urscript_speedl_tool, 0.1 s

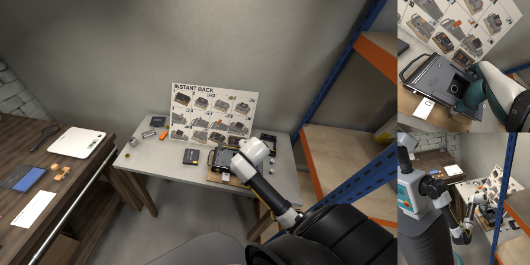R 183 605 429, 1 100 2, 21 -2 98, 96, tips 15 -14 122, 21 106 124, 4 105 125, -12 105 122, -27 99 105. Base. Head -26 46. Camera 1537, 0 72 70, 100 0 0

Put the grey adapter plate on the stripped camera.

speedl(in_tool([0.000, 0.000, 0.000, 0.00, 0.00, 0.00]), a=5)
rq_move(0)
set_thumb([0.000, -0.023, -0.008])
set_index([0.000, 0.011, -0.005])
set_middle([0.000, 0.027, -0.010])
set_ring([0.000, 0.026, -0.011])
set_little([0.002, 0.019, -0.014])
set_base([0.000, 0.000, 0.00])
set_head([0.00, 0.00])
